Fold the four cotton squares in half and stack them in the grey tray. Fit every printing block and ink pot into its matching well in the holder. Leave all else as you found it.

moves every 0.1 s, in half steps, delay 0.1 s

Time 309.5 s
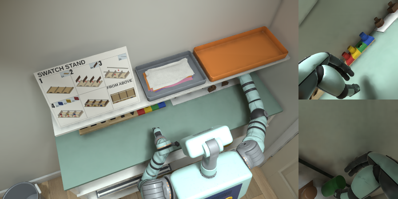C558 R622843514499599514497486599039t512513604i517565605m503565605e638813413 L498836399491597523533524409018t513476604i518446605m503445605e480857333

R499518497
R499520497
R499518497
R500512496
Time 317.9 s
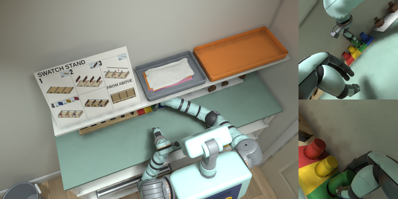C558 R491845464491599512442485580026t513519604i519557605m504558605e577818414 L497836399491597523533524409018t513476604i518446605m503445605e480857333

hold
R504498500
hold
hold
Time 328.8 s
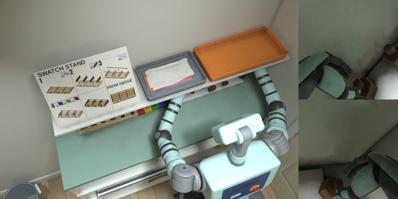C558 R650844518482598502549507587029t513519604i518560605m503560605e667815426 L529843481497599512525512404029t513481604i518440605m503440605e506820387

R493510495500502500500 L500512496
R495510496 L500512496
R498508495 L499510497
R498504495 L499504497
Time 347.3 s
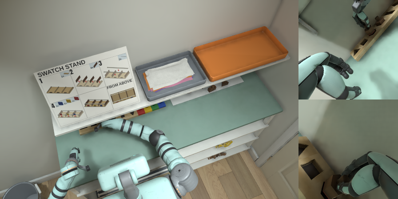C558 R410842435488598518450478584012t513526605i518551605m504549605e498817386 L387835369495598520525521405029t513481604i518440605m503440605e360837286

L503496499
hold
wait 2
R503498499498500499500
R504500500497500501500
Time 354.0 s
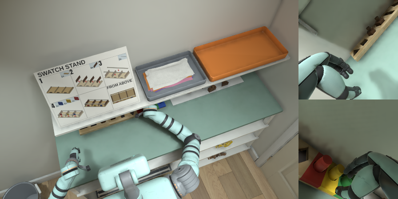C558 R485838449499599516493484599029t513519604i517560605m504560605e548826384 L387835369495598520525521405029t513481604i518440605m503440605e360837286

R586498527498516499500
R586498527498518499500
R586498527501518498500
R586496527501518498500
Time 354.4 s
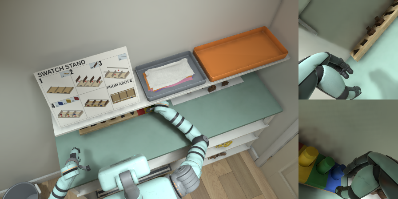C558 R505838455500599514506486599029t513519604i517560605m504560605e557825381 L387835369495598520524521405029t513481604i518440605m503440605e360837286

R587496525500518500500
R584496526500516500500
R586498527501516498500
R586498527500518500500e526480495
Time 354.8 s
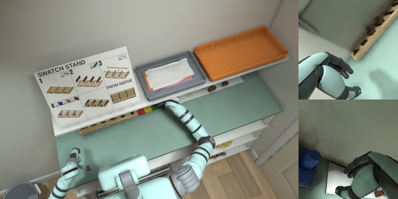C558 R524838461502599514519486597029t513519604i517560605m504560605e565822378 L387835369495598520524521405029t513481604i518440605m503440605e360837286

R585498525500518500500
R585496525501518498500
R586496527501518498500
R580496525500516500500
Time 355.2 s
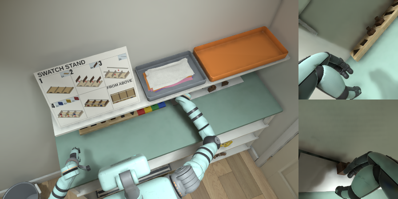C558 R543838468504599513532486594029t513519604i517560605m504560605e570818377 L388835369495598520525521405029t513481604i518440605m503440605e360837286

R560496517500512500500
R535496509501508498500
R516496504
hold
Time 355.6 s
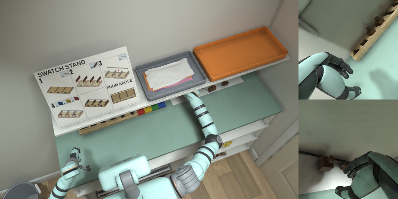C558 R557838472506599512541487590029t513519604i517560605m504560605e572815378 L388835369494598520525521405029t513481604i518440605m503440605e360837286

hold
hold
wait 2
R497496497
hold
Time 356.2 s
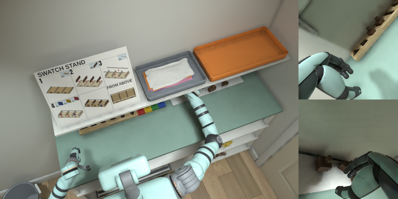C558 R557838473506599513541486590029t513519604i517560605m504560605e572815378 L388835369494598520525521405029t513481604i518440605m503440605e360837287

R497496497
hold
hold
B500499500
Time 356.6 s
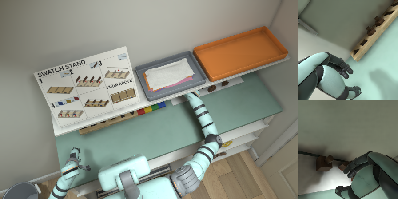C558 R557838472506599513541486590029t513519604i517560605m504560605e572815378 L388835369494598520525521405029t513481604i518440605m503440605e360837287

B500491500
B500477500
B501463500
B501453499
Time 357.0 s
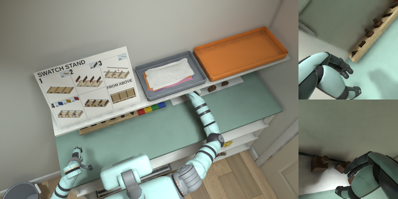C558 R562837474507599513541485590029t513519604i517560605m504560605e576815379 L392836371495598520525521405029t513481604i518440605m503440605e365837288

B501448499
B501450500
B500458500
B500470499
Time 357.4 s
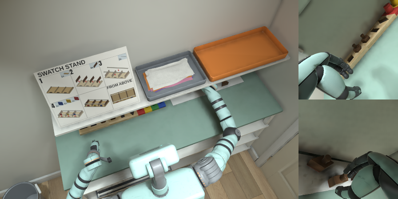C558 R585839483506599512541486590029t513519604i517560605m504560605e596815387 L416835380494598520524520405029t513481604i518440605m503440605e385837296

B500485500
hold
hold
hold
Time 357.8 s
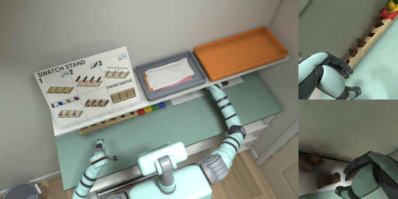C558 R589838484506599513541486590029t513519604i517560605m504560605e604815390 L420835382495598520524521405029t513481604i518440605m503440605e393837298

hold
hold
hold
hold
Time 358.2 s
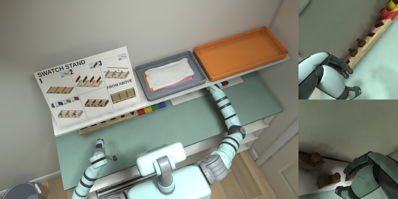C558 R590839485506599512541486590029t513519604i517560605m504560605e604815390 L420835382494598520524521405029t513481604i518440605m503440605e393837299

hold
hold
R502498501
R502500505
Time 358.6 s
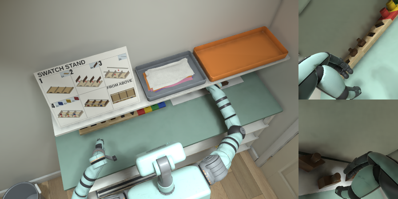C558 R589838484506599513541486590029t513519604i517560605m504560605e604815390 L420835382495598520524521405029t513481604i518440605m503440605e393837299

R504504512
R504506519500502500500
R504508519499502502500
R504508517
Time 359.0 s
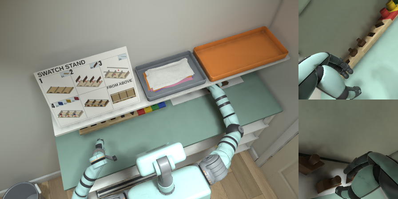C558 R590840488506599512542487590029t513519604i517560605m504560605e602815391 L420835382494598520524521405029t513481604i518440605m503440605e393837299

R505510510
R500510504
R500510500
R501510498
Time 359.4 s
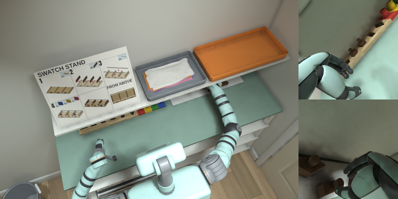C558 R591843491505599512542487590029t513519604i517560605m504560605e600815393 L420835382495598520524521405029t513481604i518440605m503440605e393837299

R499512497500502500500
R499512497
R501506498
R501502498
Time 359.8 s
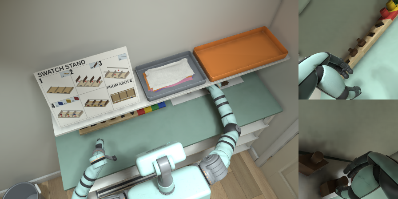C558 R591847491505599512543487590029t513519604i517560605m504560605e599816393 L420835382495598520524521405029t513481604i518440605m503440605e393837299

hold
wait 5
R501496496
hold
hold
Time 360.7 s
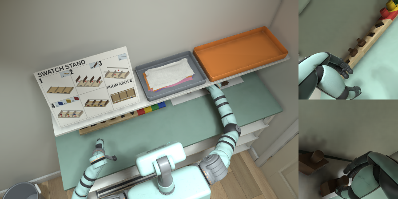C558 R591847491505599512543487590029t513519604i517560605m504560605e599816393 L420835382495598520524521405029t513481604i518440605m503440605e393837299

hold
Rt500505500i500495500m500495500
hold
Ri500495500m500495500
Rt500504500i500495500m500495500
Rt500503500i500495500m500495500
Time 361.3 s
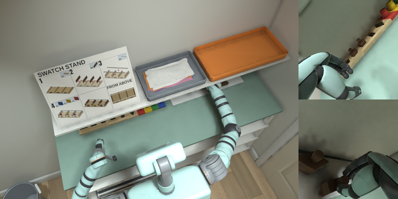C558 R591847491506599512543487590019t513523604i517555605m504555605e599816393 L420835382495598520524521405029t513481604i518440605m503440605e393837299

Rt500503500i500495500m500495500
Rt500499500i500498500m500495500
Ri500500499m500495500
Rt500505499i500496499m500499499
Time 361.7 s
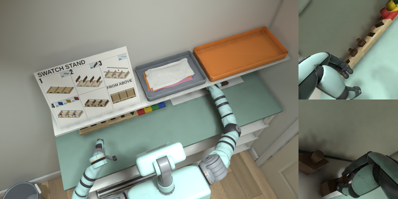C558 R591847491506599512543487590015t513524605i517552606m504550606e599816393 L420835382495598520524521405029t513481604i518440605m503440605e393837299

R499496497t501512497i500493498m500499499
Rt501514496i500492497m500499498
Ri500492497m500497498
Rt501511497m500496498
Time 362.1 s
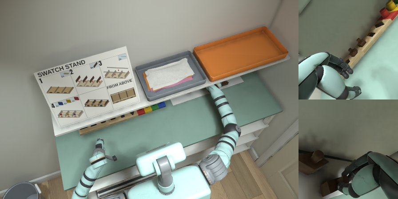C558 R591847491506599512543487590012t513526604i518551605m504550605e599816393 L420835382495598520524521405029t513481604i518440605m503440605e393837299

Ri499491498
hold
hold
hold
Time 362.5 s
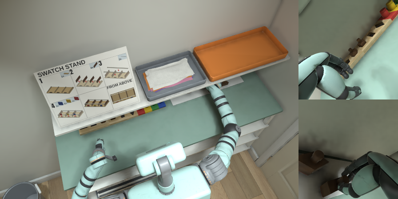C558 R591847491505599512543487590012t512526604i518551606m504550605e599816393 L420835382495598520524521405029t513481604i518440605m503440605e393837299

R501492498
R500488496
R497480490
R496474483500498500500
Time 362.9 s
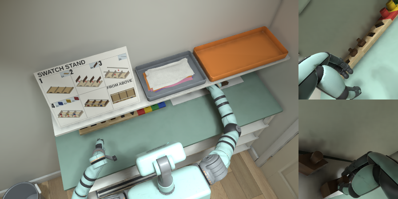C558 R591846490506599512543487590012t512526604i518551606m504550605e599816393 L420835382495598520524521405029t513481604i518440605m503440605e393837299

R489474472500494500500
R478478462500490500500
R465482458500488500500t502513496i499491496
R452486458500484500500t502515496i499489496
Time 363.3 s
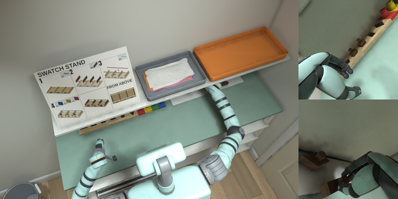C558 R588841484505599512538487592012t512526604i518550606m504550605e603816389 L420835382495598520524521405029t513481604i518440605m503440605e393837299

R434492459499478502500t503516495m500496499
R420494463499476502500i500489496
R414496462498474499500
R412496461498474499500i499488495
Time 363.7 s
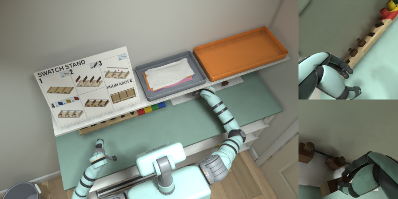C558 R573840476503599513522486597011t513526604i518551606m503550605e605819386 L420835382494598520524521405029t513481604i518440605m503440605e393837299

R409496463499474502500e485508505
R411496463499474502500
R414496462499474502500
R412496462499474502500
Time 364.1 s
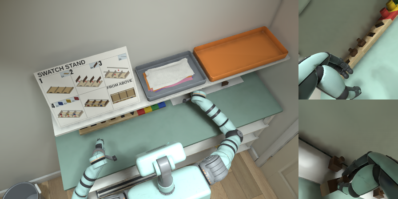C558 R553840468501599513503487599011t513526604i517551605m503549605e602821387 L420835382495598520524521405029t513481604i518440605m503440605e393837299

R413496464499474502500
R413496464499474502500
R416496463500474500500
R416496463500474500500
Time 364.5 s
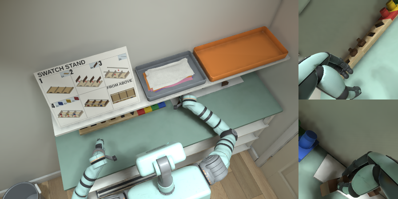C558 R533840460498599513483487598011t513526604i517551605m503549605e596824389 L420835382495598520524521405029t513481604i518440605m503440605e393837299

R412496466499474502500
R414496469499476502500t501516495i500488496
R414496469500476500500
R414496469500476500500
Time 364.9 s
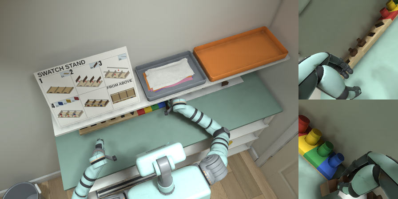C558 R514840453496599512465487593011t513526604i517551605m503549605e587826393 L420835382494598520524521405029t513481604i518440605m503440605e393837299

R414496469499476502500
R414496469499476502500
R415496469500476500500
R415496469500476500500
